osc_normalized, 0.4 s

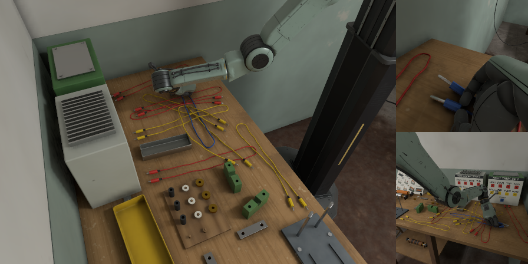R 586 -185 0, 18 -46 -87, -93 -38 1, 0, tips 22 41 129, 25 67 130, 8 52 82, -14 49 74. Base. Camera 647 813 827, -10 -66 -74, -99 15 -1

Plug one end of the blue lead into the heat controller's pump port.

[0.001, 0.001, 0.019, -0.004, 0.010, -0.001, 0.99, 0.000, 0.000, 0.000, 0.000, 0.000, 0.000, 0.000, 0.006, -0.026, -0.002, 0.014, -0.025, 0.000, 0.000, 0.000]
